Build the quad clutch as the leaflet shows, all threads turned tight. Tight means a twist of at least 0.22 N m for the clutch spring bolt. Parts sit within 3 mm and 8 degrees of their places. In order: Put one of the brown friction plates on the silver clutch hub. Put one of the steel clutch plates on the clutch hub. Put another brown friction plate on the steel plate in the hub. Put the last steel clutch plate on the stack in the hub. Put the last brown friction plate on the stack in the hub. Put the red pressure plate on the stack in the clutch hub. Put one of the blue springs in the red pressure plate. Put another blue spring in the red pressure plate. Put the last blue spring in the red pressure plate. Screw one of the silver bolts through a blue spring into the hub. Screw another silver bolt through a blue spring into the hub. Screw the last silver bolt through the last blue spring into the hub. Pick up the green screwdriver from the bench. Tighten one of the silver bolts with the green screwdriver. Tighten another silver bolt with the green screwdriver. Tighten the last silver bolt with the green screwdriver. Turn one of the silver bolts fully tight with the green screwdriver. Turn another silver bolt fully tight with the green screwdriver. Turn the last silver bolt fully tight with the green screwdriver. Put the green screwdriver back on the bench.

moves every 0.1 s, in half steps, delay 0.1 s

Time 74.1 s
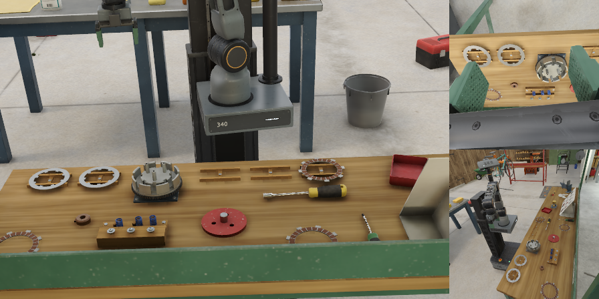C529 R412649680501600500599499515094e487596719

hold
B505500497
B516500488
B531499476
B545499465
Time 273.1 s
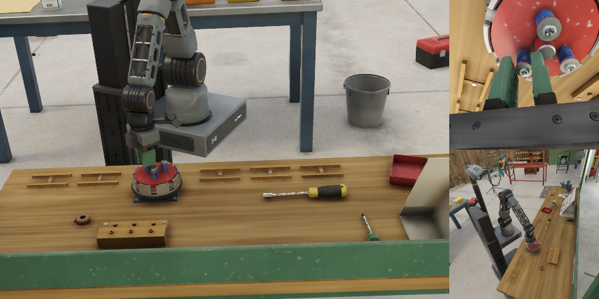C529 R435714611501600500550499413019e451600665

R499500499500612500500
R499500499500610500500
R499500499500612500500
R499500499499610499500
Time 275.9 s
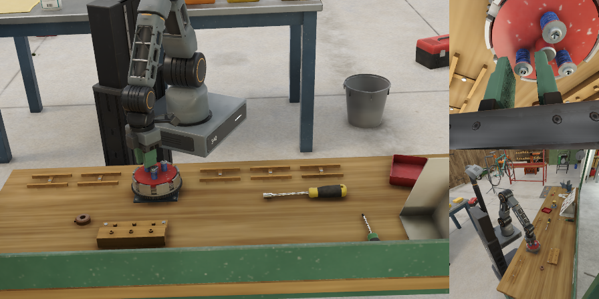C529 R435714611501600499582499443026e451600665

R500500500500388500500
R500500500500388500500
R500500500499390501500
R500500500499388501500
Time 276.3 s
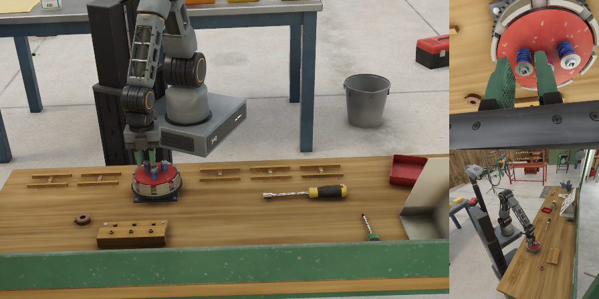C529 R435714611501600500599499511026e451600665

R501498501500388503500
R500498500500390503500
R500500500500390500500
R500500500500388500500
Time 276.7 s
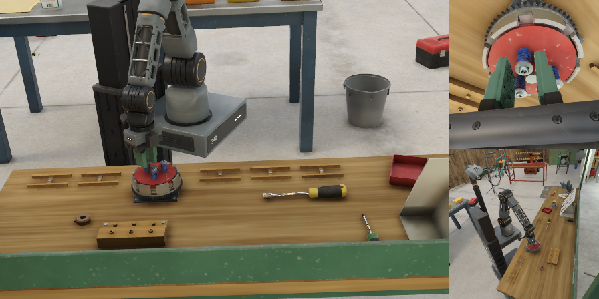C529 R435713611501600500559500580026e451600665

R500500500500388503500
R500500500500390503500
R500500500500390500500
R500500500500390500500
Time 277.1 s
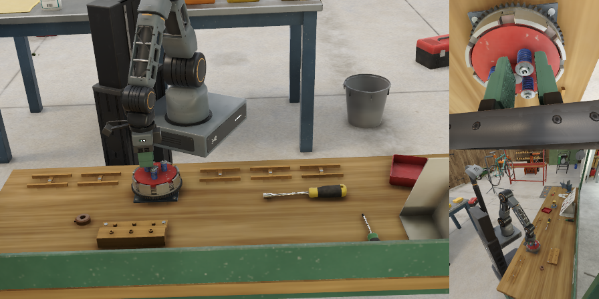C529 R435714611500600500481500598026e451600665

R500500500499390501500
R500500500499396501500
R500500500500436500500
R500500500500476500500
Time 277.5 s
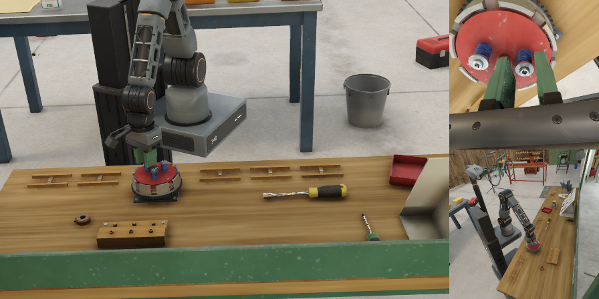C529 R435714611500600500417500556026e451600665

hold
R500500500500500500474
hold
hold
hold
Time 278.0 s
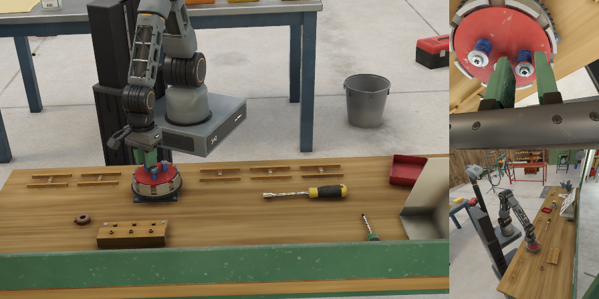C529 R435714611500600500416500554022e451600665

hold
hold
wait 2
R500500500500546500500
R500500500500592500500
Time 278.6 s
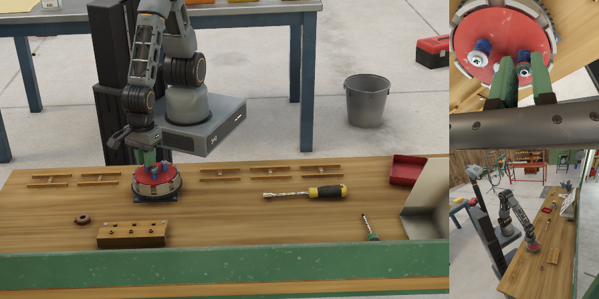C529 R435714611500600500418500558019e451600665

R500500500500608500500
R500500500500608500500
R501500499500610500500
R501500499499612499500
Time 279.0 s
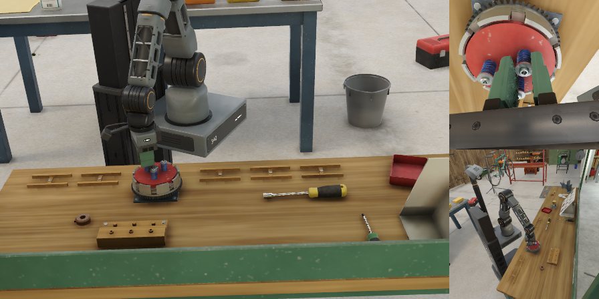C529 R435714611500600500484500599019e452600665

R501500499499612499500
R501500499499610499500
R501500499499612499500
R501500499500610497500
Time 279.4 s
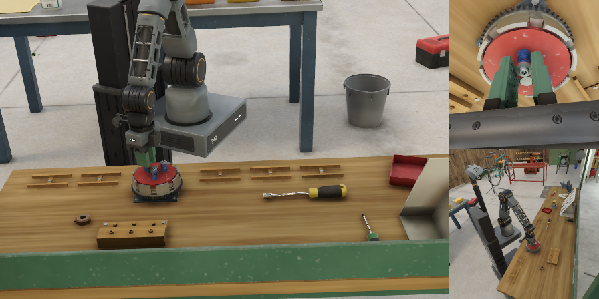C529 R435714611500600500562500579019e451600665

R501500499500612497500
R501500499501612499500
R501500499500612500500
R500500497499612499500
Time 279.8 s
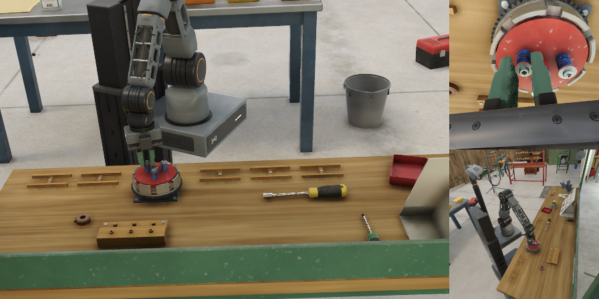C529 R435714611500600501600500508019e451600665

R500500497499610499500
R500500497499610499500
R500500497499610499500
R500500497499610499500
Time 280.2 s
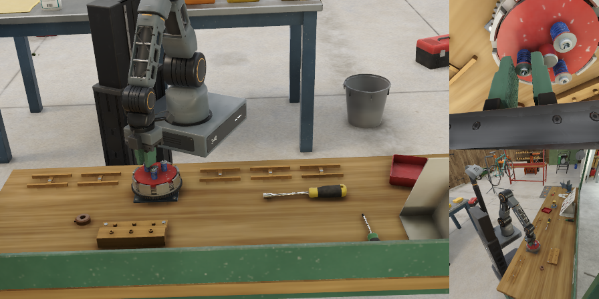C529 R435714611500600500580500441019e451600665

R500500497499612499500
R499500499499612499500
R499500499499612499500
R499500499499612499500
